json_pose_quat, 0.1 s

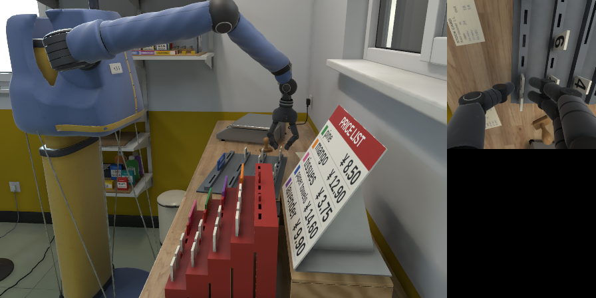R 809 207 94, -7 0 -100, -100 -1 7, 26, tips 0 -25 177, 15 23 178, -15 23 178. Base. Camera 950 -1421 586, -23 92 -30, 97 24 -1
{"arm": {"position": [0.809, 0.207, 0.094], "rotation": [0.022, 0.709, -0.704, -0.026], "gripper": 0.026, "thumb": [0.000, -0.025, 0.177], "index": [0.015, 0.023, 0.178], "middle": [-0.015, 0.023, 0.178]}, "base": [0.000, 0.000, 0.000]}

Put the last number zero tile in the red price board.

{"arm": {"position": [0.808, 0.207, 0.092], "gripper": 0.024, "thumb": [0.000, -0.022, 0.177], "index": [0.015, 0.021, 0.178], "middle": [-0.015, 0.021, 0.178]}}
